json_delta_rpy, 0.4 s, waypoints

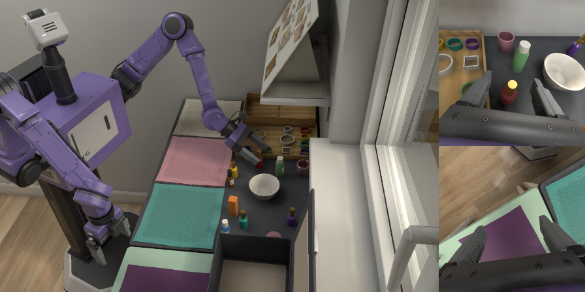R 427 -284 889, 0 0 -100, 0 100 0, 94. L 597 287 824, 85 4 -53, 4 -100 0, 70. Base. Camera 1075 -710 1829, -41 63 -66, 87 49 -7

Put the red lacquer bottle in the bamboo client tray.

{"right": {"position": {"x": 0.0, "y": 0.0, "z": -0.1}}, "left": {"position": {"x": 0.1, "y": 0.1, "z": 0.0}, "grip": 0.68}, "base": {"forward": -0.1, "left": 0.0, "turn_left": 0.0}}
